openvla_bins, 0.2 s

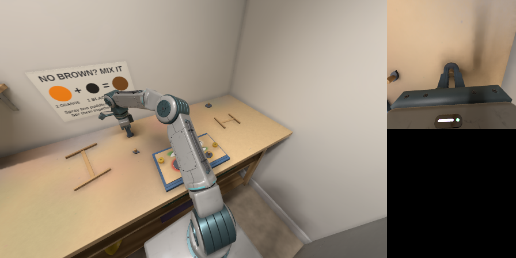R -379 24 764, -1 76 65, -49 -57 66, 12. Base. Head -31 40. Camera 533, 0 -76 -65

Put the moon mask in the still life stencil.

130 119 120 128 129 129 0 128 128 128 128 128
